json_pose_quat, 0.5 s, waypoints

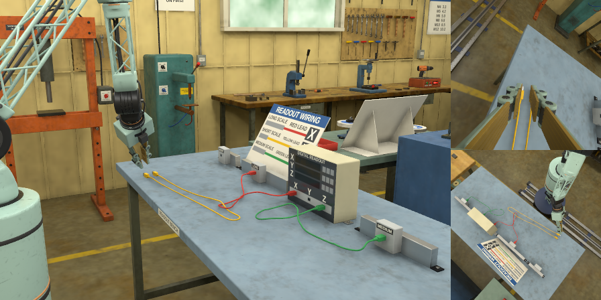R 511 -449 77, 61 -13 -78, 36 -84 42, 20. Base. Camera -1244 -380 537, 95 -22 -24, -23 -97 -1
{"arm": {"position": [0.511, -0.449, 0.077], "rotation": [0.151, 0.912, 0.243, 0.293], "gripper": 0.020}, "base": [0.000, 0.000, 0.000]}

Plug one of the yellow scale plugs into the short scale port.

{"arm": {"position": [0.511, -0.449, 0.057], "rotation": [0.151, 0.910, 0.245, 0.299]}}
